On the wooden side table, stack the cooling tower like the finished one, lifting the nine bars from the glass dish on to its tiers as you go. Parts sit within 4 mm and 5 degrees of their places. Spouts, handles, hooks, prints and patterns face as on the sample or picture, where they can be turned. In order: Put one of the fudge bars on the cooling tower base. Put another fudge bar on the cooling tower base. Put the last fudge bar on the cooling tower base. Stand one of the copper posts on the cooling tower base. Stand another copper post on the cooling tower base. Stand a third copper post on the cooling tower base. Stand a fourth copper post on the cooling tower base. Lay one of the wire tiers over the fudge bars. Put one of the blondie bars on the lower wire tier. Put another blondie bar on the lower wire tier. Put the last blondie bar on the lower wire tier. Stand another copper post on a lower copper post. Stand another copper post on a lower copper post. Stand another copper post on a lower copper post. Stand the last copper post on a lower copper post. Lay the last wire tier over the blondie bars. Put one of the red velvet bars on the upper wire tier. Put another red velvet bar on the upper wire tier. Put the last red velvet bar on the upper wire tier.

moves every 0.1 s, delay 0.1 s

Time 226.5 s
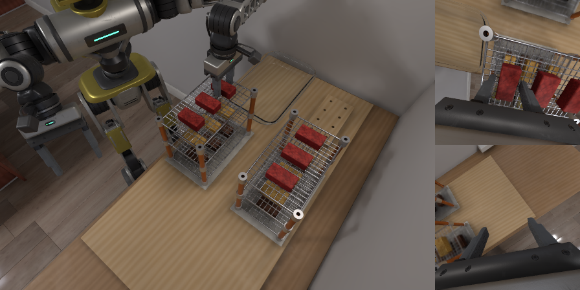C558 R418636321525586456413499450080e334593335 L501646390500600500438500421048e529603455

L503468513498500497500
L508468527496500494500
L511475540495500493500
L513484546494500492532
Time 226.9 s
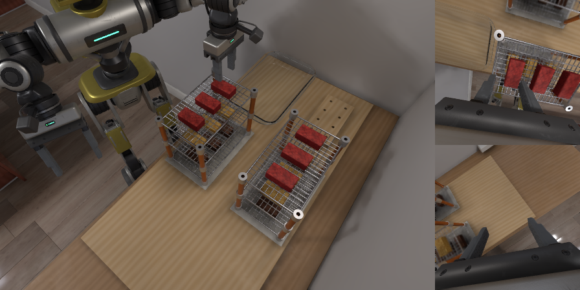C558 R418636321525586456413499450080e334593335 L504632398506600495438500421048e528601466

L513489547494500492500
L512490545495500492500
L510492536497500493500
L507495525498500496500
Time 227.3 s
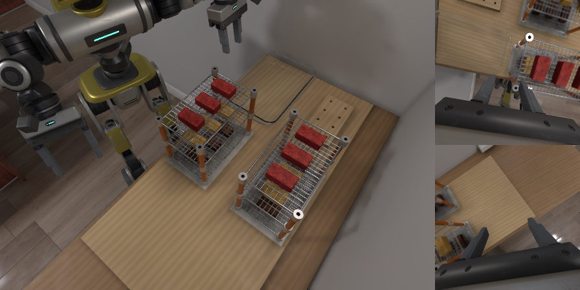C558 R418636321525586456413499450080e333593335 L509627418518597486438500421059e525607486

L504498513499500498500
hold
hold
hold
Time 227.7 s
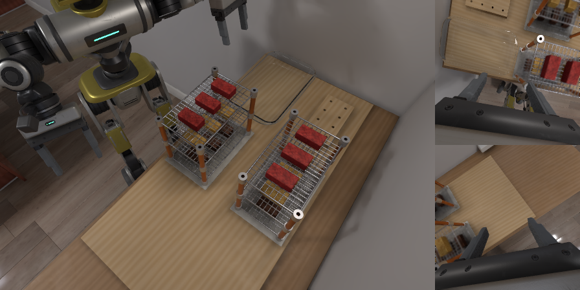C558 R418636321525586456413499450080e333593335 L511626423521597484438500421080e524609489

hold
hold
hold
hold
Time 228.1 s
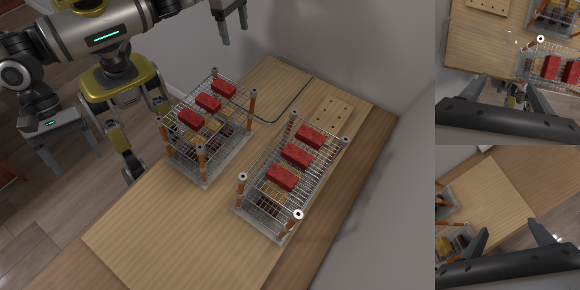C558 R418636321525586456413499450080e334593335 L511626423520597485438500421080e524609489

hold
hold
hold
hold
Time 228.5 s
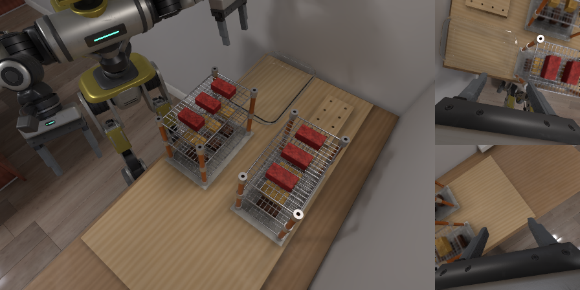C558 R418636321525586456413499450080e334593335 L511626423520597485438500421080e524609489

done
